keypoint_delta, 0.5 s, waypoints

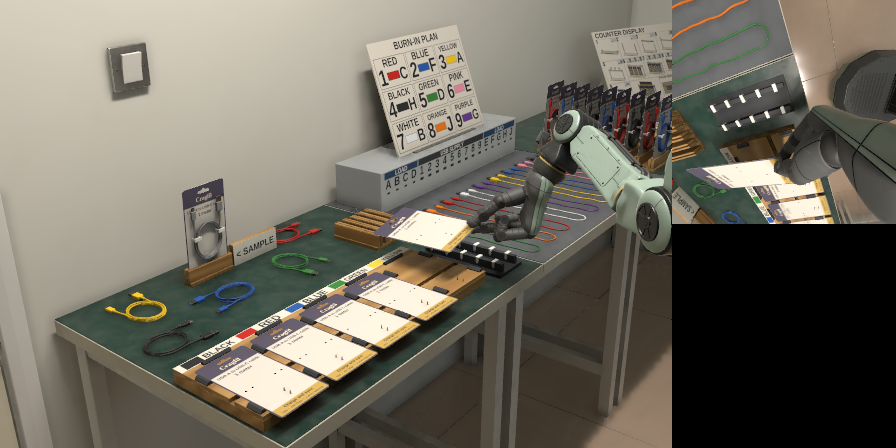R 258 578 1426, -94 32 10, 31 94 -10, 0, tips 20 49 148, 23 62 150, 8 54 75, -13 52 67. Base. Camera 679, -1 37 93, 100 4 0

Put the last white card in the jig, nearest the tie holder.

R524579462490446484483456477t504516494i502485495m500499501r500500500
